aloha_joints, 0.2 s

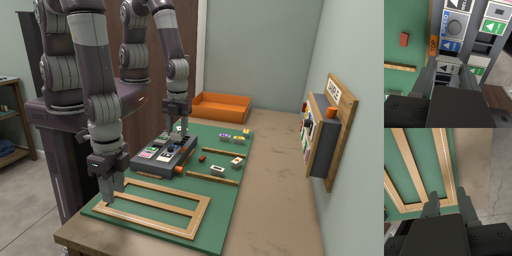R joints 32 19 31 121 1 10 -32, 294 -332 83, 0 1 -100, 0 -100 -1, 33. L joints -34 11 41 103 -1 25 -55, 326 10 111, 0 1 -100, -100 0 0, 44. Torso joints 718. Base. Camera 630 -747 481, -28 87 -40, 95 32 3
[-0.595, 0.192, 0.717, 1.805, -0.012, 0.433, -0.966, 0.47, 0.550, 0.325, 0.538, 2.107, 0.019, 0.175, -0.564, 0.35, 0.718, 0.000, 0.000, 0.000]

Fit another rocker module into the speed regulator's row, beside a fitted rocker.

[-0.595, 0.218, 0.729, 1.790, -0.012, 0.410, -0.969, 0.36, 0.550, 0.325, 0.538, 2.107, 0.019, 0.176, -0.564, 0.35, 0.718, 0.000, 0.000, 0.000]
